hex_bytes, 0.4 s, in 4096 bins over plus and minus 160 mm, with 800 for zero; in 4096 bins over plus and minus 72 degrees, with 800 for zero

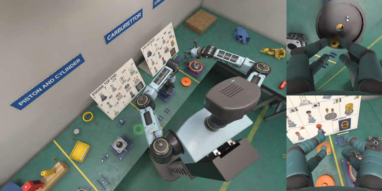R 354 892 828, -43 67 61, 82 0 57, 32, tips 19 -24 131, 19 24 131, -19 24 131, -19 -24 131. L 182 950 545, -1 99 -12, 99 -1 -16, 19, tips 18 17 131, 19 -18 131, -19 -18 131, -19 18 131. Base. Camera 1144, 0 90 44, 100 0 0

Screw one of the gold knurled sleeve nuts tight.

800800800800800800B638008008008008008008008008008008008008177BF8098497F6A05FFF8007CB7F28008477E38008507E98007B07E9800800800
